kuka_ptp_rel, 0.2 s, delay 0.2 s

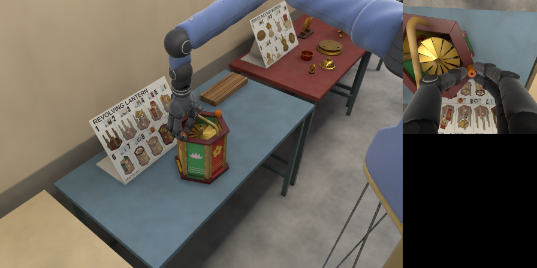R joints 98 72 -113 109 -75 -3 83, 627 -547 246, 0 -1 -100, 73 69 0, 12, tips 0 -17 175, 15 16 177, -15 20 178. Torso joints 843. Base. Camera 665 435 1078, -8 -75 -65, -99 11 0

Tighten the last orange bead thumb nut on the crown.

PTP_REL {A1 -1.10, A2 0.26, A3 1.29, A4 0.27, A5 -0.02, A6 -0.59, A7 13.69}
GRIP(0.0)
